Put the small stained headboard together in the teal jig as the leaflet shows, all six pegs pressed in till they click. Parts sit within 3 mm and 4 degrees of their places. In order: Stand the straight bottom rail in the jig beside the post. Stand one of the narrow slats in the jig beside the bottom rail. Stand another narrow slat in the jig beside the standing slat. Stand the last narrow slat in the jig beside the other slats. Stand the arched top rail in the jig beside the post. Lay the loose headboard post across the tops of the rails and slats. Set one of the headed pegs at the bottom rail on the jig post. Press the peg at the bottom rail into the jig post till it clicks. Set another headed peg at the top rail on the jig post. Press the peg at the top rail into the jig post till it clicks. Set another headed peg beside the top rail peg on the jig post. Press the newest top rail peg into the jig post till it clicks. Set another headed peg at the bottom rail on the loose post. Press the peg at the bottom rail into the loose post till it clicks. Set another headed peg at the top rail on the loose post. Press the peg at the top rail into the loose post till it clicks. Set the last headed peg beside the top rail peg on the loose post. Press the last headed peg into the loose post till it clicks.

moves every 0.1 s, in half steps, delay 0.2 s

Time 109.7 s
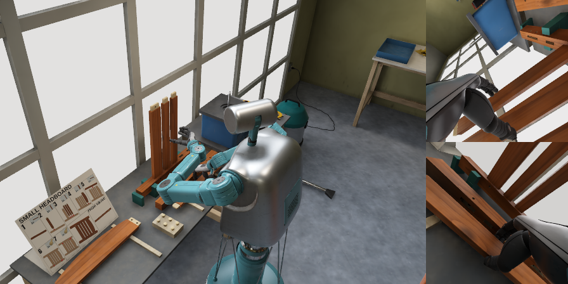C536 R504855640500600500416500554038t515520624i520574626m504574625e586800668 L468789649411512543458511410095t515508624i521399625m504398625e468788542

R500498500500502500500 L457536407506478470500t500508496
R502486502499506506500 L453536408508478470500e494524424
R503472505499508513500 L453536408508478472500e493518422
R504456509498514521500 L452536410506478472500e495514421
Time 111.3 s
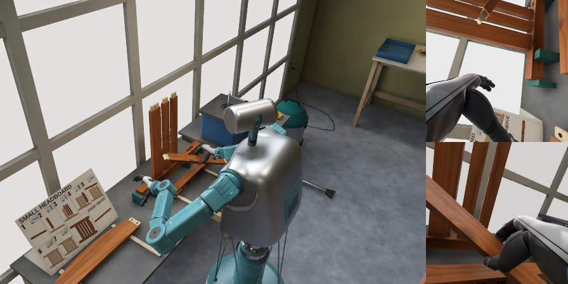C536 R499821653439579505462465586038t515520624i520574626m504574625e600799668 L425822573440580501539531413096t515521618i521386619m504385621e468786478

R491452526495520532500e497508495 L437538416506478470500
R492450528495522532500e492508493 L437538416506480470500
R494446528495522532500e490510492 L435538416506480470500
R496446529495522532500e492512490 L435538416506478470500
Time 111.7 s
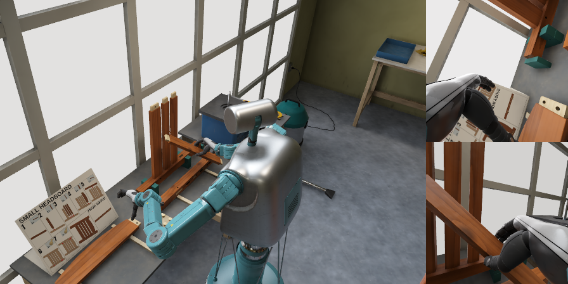C536 R496810660423563513484462591038t515520624i520574626m504574625e600801666 L413831555458591497558524422096t515521618i521386619m504385621e469779469

R498446529495522532500e488512490 L437540416506478470500
R499444531493522532500 L437538416506478472500
R499442533493522532500 L437538416506478472500
R497444535493522532500 L439536419506480472500
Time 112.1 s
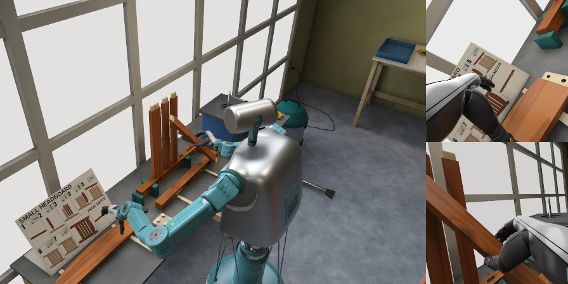C536 R495798666413544523508466594038t515520624i520574626m504574625e597803664 L400839537479598496573513433096t515521618i521386619m504385621e469774466

R494450538491522533500 L445534428507482474500
R488456539491520533500e467510491 L460526447504486481500
R482460539491520533500t503537487m500487496e459510490 L474518465503490487500
R471466537490522531500e445512483 L486508483
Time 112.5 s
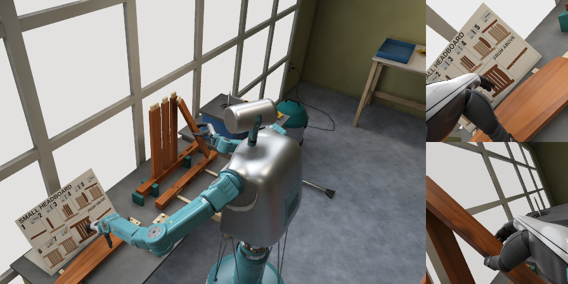C536 R494787675410525534529477593038t515520624i520574626m504574625e592806662 L389846522498600499583501444096t515521618i521386619m504385621e466774470

R459470536490522531500e429514476
R439474532492520528500e414510472
R430480527491520526500e405504469
R438484516494516520500
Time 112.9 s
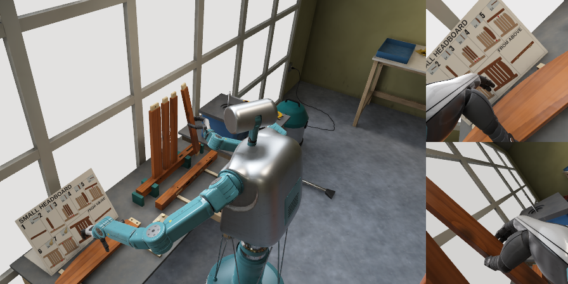C536 R485780683412508547546491588038t514520624i520574626m504574625e578808658 L388847520500600500584500445096t515521618i521386619m504385621e465775471

R457492507497510513500
R476502503
R488514503498502502500
R494520501
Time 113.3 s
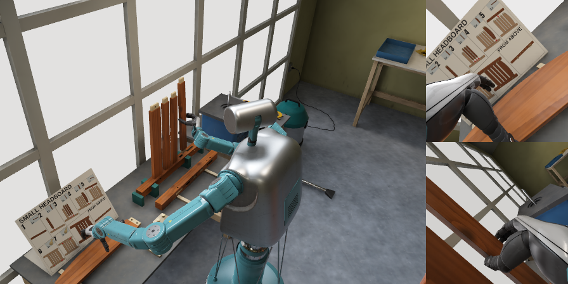C536 R475778686416501554554500584038t514520624i520574626m504574625e565808653 L388847520500600500584500445096t515521618i521386619m504385621e465775471

R498524498
R502520500
R502514500
hold
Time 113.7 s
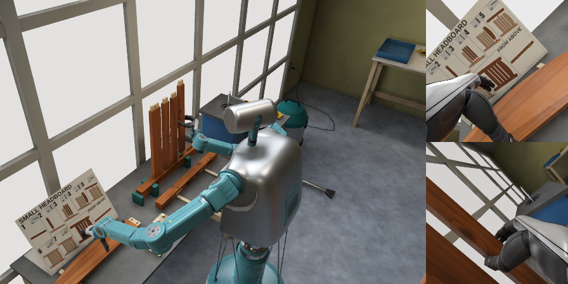C536 R475782686416501554554500584038t514520624i520574626m504574625e566809652 L388847520500600500584500445096t515521618i521386619m504385621e465775471

hold
hold
hold
hold
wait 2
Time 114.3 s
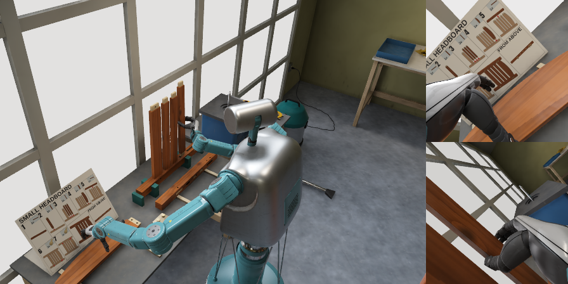C536 R475783686416501554554500584038t514520624i520574626m504574625e566809651 L388847520500600500584500445096t515521618i521386619m504385621e465775471

R493500504 L500520498
R487502507 L502540498500500498500
R489506504 L502554498
R497510503 L502558500
R502514500 L502552500
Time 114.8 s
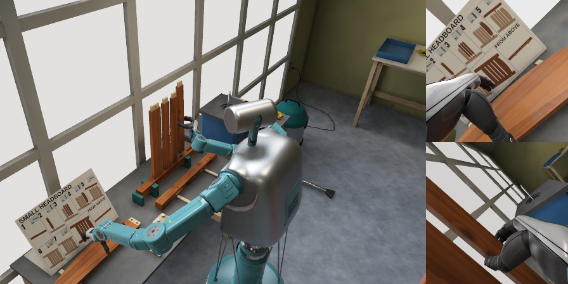C536 R473784687416501554554500584038t514520624i520574626m504574625e565809651 L388854520501600500584499445096t515521618i521386619m504385621e465778474

R502516500e507500503 L500538500
R503518497500500502500 L500520498
R505518497501500504500 L500508500
R505522497503500503500
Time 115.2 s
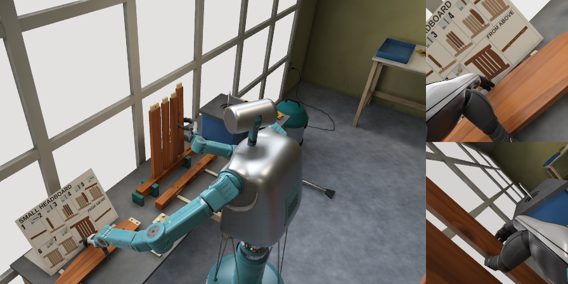C536 R473787687416500554554500584038t514520624i520574626m504574625e566809651 L388862520501600500584499445096t515521618i521386619m504385621e465783478

R505520497
R505516497500500502500
R503512497500500502500
hold
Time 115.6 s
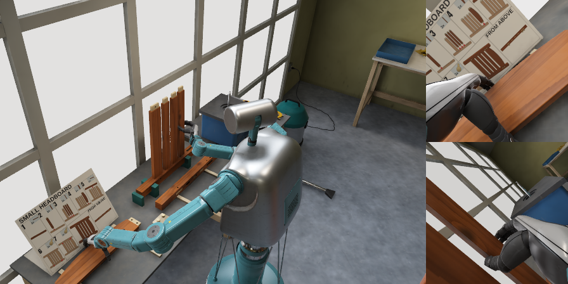C536 R474791686416498554554500584038t514520624i520574626m504574625e568811650 L388863520501600499584499445096t515521618i521386619m504385621e465783478

hold
hold
R500502500t502520495i501487497m500493498 Lt500494503i500505503m500505503
Rt499500500i500499500m500499500
Rt500499500i500501500m500501500 Lt500494503i500505503m500506503
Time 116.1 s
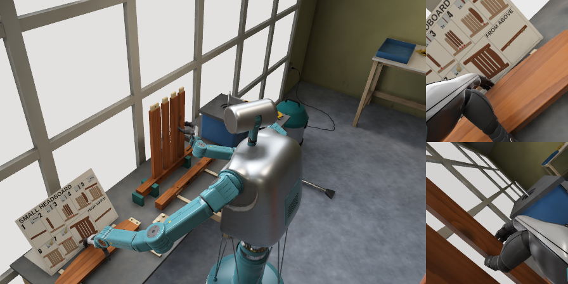C536 R474792686416497554554500584039t514520624i521574626m504574625e568811650 L388862519501600499584499445096t515520619i521387620m504386621e465783478

Rt500499500i499502500m500502500 Lt500496502m500506502
Rt500499500i499502500m500502500 Lt500497502i501500500m500505502
Rt500498500i500502500m500503500 Lt501500500i500502501m500499500
Rt500492500i500507500m500507500 Lt501488503i500511504m500504501
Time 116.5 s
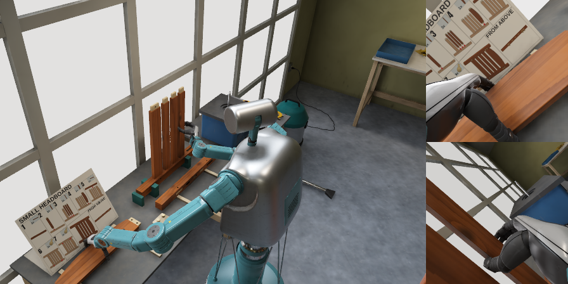C536 R474792686416497554554500584044t514517625i520576626m504577625e568811650 L388862520501600500584499445096t515515622i521389622m504392625e465783478

Rt501495500i501506500m500505500 Lt501472504i499521505m500510501
Ri501503500m500502500 Lt500461503i499528505m500515501
Rt501500500i501499500m500499500 Li499527505
R502494500t500501500 L500496500t501462502i499527505m500515501
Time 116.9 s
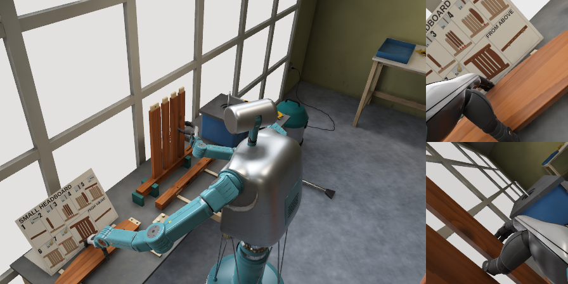C536 R474792686416498554554500584055t515512625i521582626m504582625e568811650 L388862520501600500584499445096t515512622i521393623m504393625e465783478

R503488497 L500488498
R507476494 L500472500t501463502
R513464493 L498450500
R518458490e503494512 L498436500
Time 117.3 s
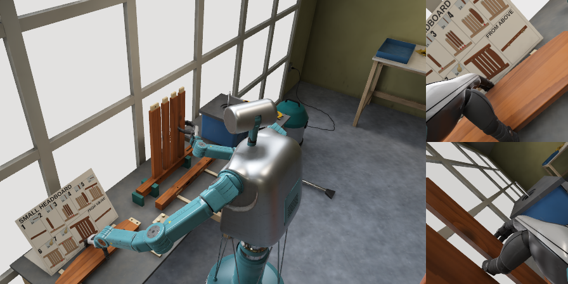C536 R475790685416498554554500584053t515513625i521581626m504581625e568811650 L388860519501600499584499445096t516511623i521392623m504393625e465782477

R524462487 L500428500
R525470484 L500434502
R529480483 L500450500t499463502
R521490485 L500472500
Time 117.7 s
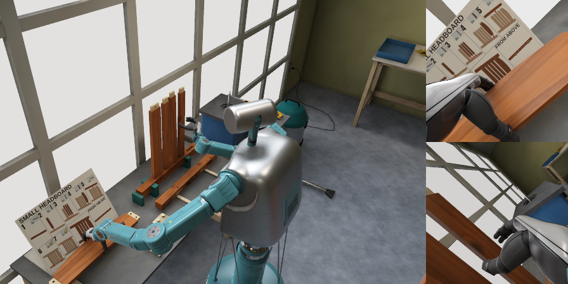C536 R480782682416498554554500584053t515513625i521581626m504581625e570810651 L388847519501600499584499446096t516511623i521391622m504392624e466775471

R511496494 L500486500
hold
R500500500
hold
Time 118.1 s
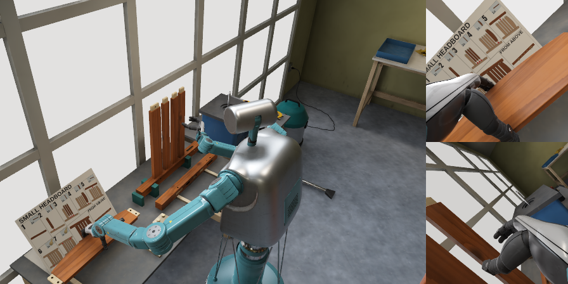C536 R482780681416498554554500584053t515513625i521581626m504581625e571811651 L388844519501600499584499445096t516511623i521391622m504392624e466774470

hold
Lt498464502m501517502
hold
B500499500
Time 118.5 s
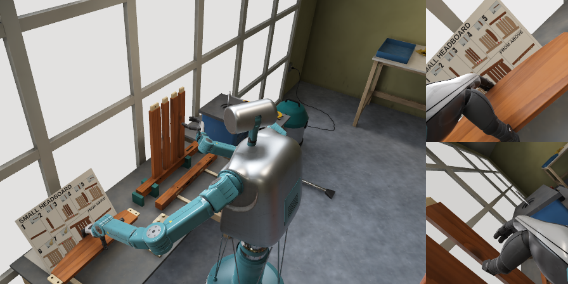C536 R482780681416497554554500584053t515513625i521581626m504581625e571811651 L388844519501600500584499445096t516511623i521391622m504392625e466774470

B499492500
B499479500
B500465500
B500453500
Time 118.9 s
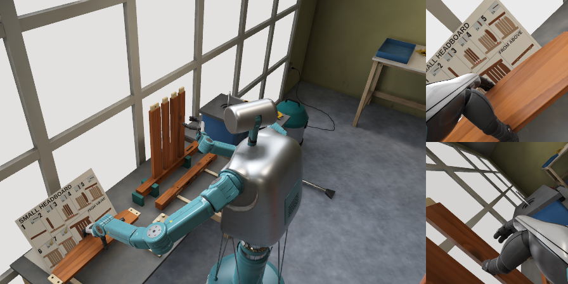C536 R484780683416497554554500584053t515513625i521581626m504581625e574811654 L390844522501600500584499445096t514511623i521391622m504392625e468774473

B499445500
B499441500
B499442500
B500448501
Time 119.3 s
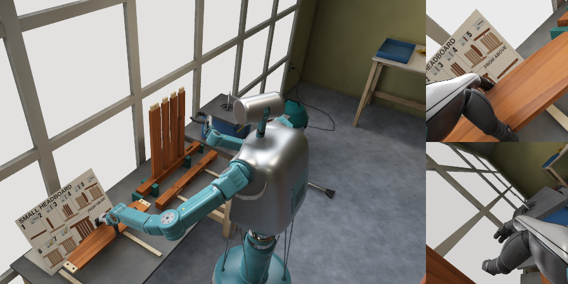C536 R497780703416497554554500584053t515513625i521581626m504581625e586811673 L403844542501600500584499445096t514511623i521391622m504392625e481774492

B500458501
B500470500
B499484500
hold
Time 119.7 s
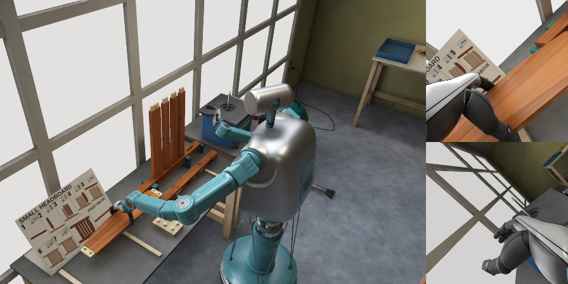C536 R508781719416498554554501584053t515513625i521581626m504581625e596811690 L414844558501600499584499446096t514511623i521391622m504392625e491774508

hold
Lt501464502i499529506
hold
L500496502
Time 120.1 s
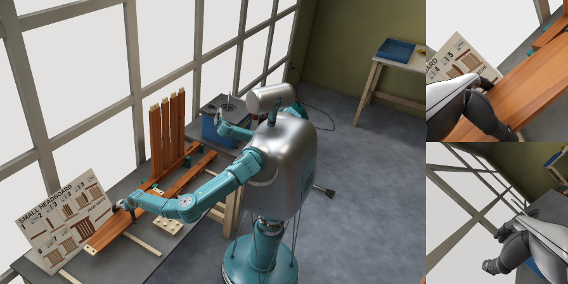C536 R508780719416498554554500584053t515513625i521581626m504581625e597811690 L414844558501600500584499446096t514511623i521391622m504392625e492774509

hold
hold
hold
R504506499501496494500t500497500i500503500m500503500 L516486515499504506500
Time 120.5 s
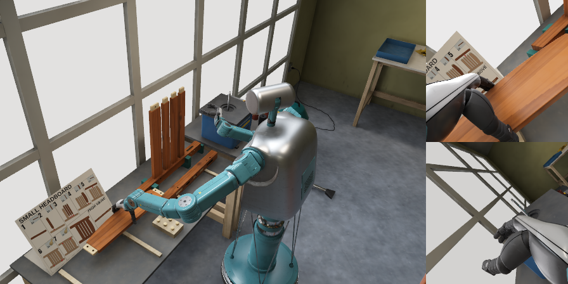C536 R508781720416497554554500584053t515513625i521581626m504581625e597811690 L414844558501600499584499446096t515511623i522390622m504392625e492774509

R505516497503490487500t500496500 L532476532496508511500
R509524496506484478500 L552462552494512520500
R511532496507482474500 L564454568495516524500
R511534496506480470500 L572450576493520526500
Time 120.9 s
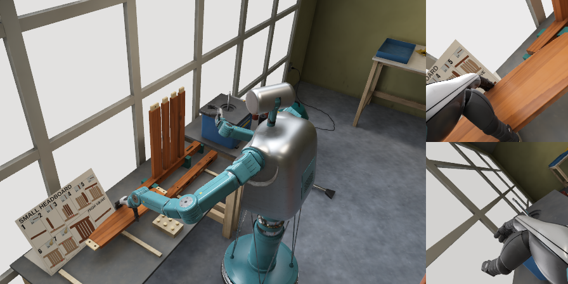C536 R509784719413504549548494587058t515510625i521583626m504584625e602811693 L420840564493600497581504441096t515511623i521390622m504392625e494771505

R509536494505478468500 L574450578492520528500
R509536494505476468500e546478535 L575450582492520530500
R511538494507476468500e545474535 L573452582492520530500
R511536494507476468500e542472534 L573454582492520528500
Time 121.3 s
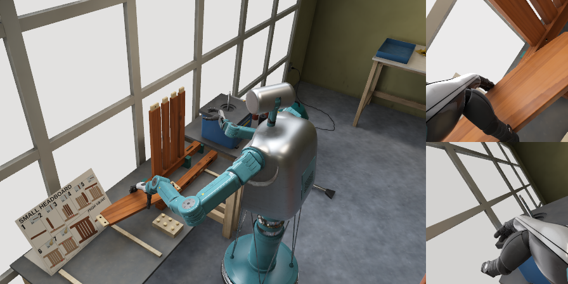C536 R511792717409522535531481593059t515509625i521584626m504584625e611808698 L434830581472596494570516430096t515511623i522390622m505392625e496771502

R509536494505478468500e537472529 L573454582492520528500
R509536494506478470500e533470528 L573454582492520528500
R509536494507478468500 L573456582492520530500
R507536494507476468500 L573456582492520530500
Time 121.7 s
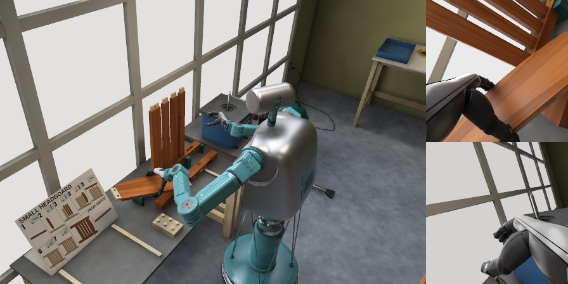C536 R513800715412541522510471595059t515509625i521584626m504584625e619802705 L449820598451587495554525420096t516511623i522391622m505392625e494777508

R507534494505476468500 L572456585492520530500
R507536494505478468500 L570456585492520528500t499465502i498530506e483542581
R507538492507478468500 L570458585490520529500e485536589
R507536492507476468500 L568458586490520531500e488532595
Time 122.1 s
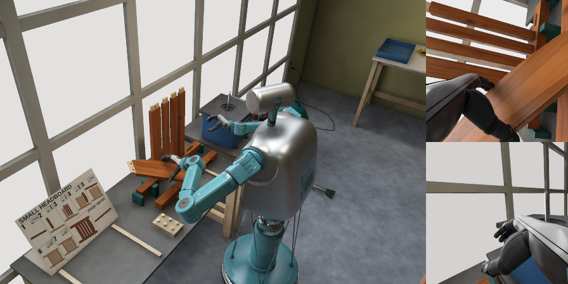C536 R514809713421560511487467593059t515509625i521584626m504584625e624796710 L463811616433574498536531412096t516511623i522391622m505393625e491787523

R507536492505476468500 L566458586492520530500e493526598
R507538494505478468500 L564460588492520528500e495518599
R507538492507478468500 L561460591492522528500e499510600
R506536490508476470500 L557462592492522528500e501502598
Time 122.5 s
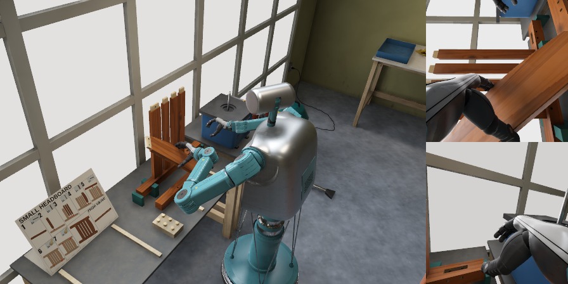C536 R516818712436577502465468588059t515509625i521584626m504584625e625791714 L476802634419558505516530406096t517511623i521390622m505393625e490793544

R506536490505476468500 L555462592490522529500e502494596
R505538493505478468500 L551462595490522529500t497465502i499531506e506484593
R505538493507478468500 L547462596492522528500e509478588
R504538491507478468500 L544464597492522528500e510474582
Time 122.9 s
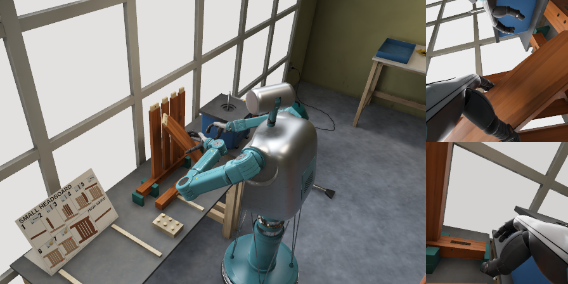C536 R518826710455589497444474579059t515509625i521584626m504584625e623787716 L487793654410541514496525403096t517511623i521390622m505393625e490792564

R504538489505478468500 L540466600492524528500e508470576
R504538491505476468500 L533470603492526528500e509464570
R504538491508476470500 L527472605492526528500e510460563
R504536489506478470500 L515472605494526528500t496465502e510456555
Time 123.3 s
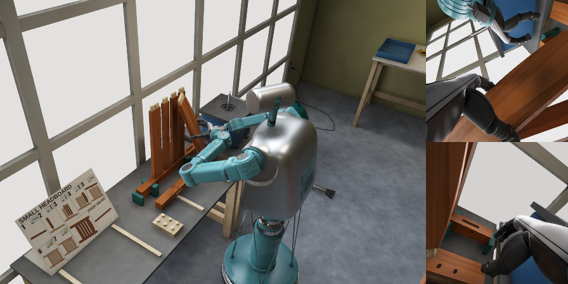C536 R520835708478597497427486567059t515509625i521584626m504584625e618786717 L495786676407522528475516404096t517511623i522391623m505393625e493786581

R504534491506482472500 L502474604493528526500e506454548
R503526493504486479500 L478476597495528524500e499456533
R501518496503490487500 L461480584496528519500e496460521
R501508496501494494500 L459486558498520511500e494468510
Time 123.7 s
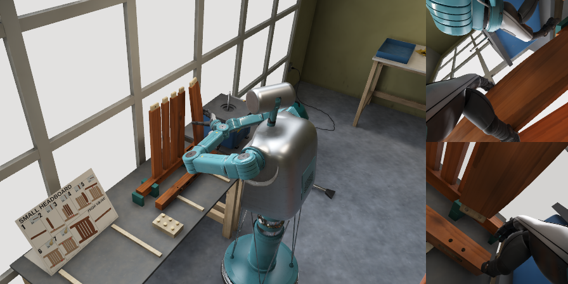C536 R521842706497600499417498556059t515509625i521584626m504584625e612786717 L496780699410505544456504410096t516511623i522390622m505393625e495777592

L468492532499514504500
R500500500500500500500 L479504515500508502500
L485514507500504502500
R500498500 L495522503
